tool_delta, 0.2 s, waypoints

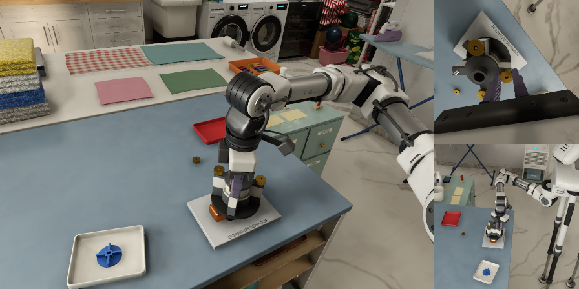R 72 438 438, 0 100 0, -1 0 -100, 23. Base. Camera 582, 4 60 80, 100 -7 0

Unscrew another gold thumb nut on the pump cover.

R501500501500501475510 B500500500
